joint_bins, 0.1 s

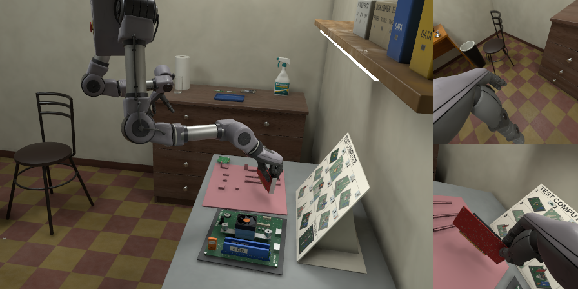R joints -9 19 100 16 -44 3, 461 -372 109, 16 1 -99, 99 2 16, 0, tips 14 40 123, 21 51 126, 5 50 124, -12 43 56, -28 40 51. L joints -29 -2 123 -27 -100 139, 218 357 139, 38 2 -92, 69 -67 27, 96, tips 15 12 123, 26 -105 124, 5 -106 125, -16 -106 122, -40 -102 103. Torso joints 618. Base. Camera -110 -1434 713, 30 87 -38, 95 -31 4

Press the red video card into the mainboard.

128 128 128 128 128 128 0 128 128 128 128 128 128 128 128 128 128 128 128 128 128 128 128 128 128 128 128 128 255 128 128 128 128 128 128 128 128 128 128 128 128 128 128 128 128 125 119 126
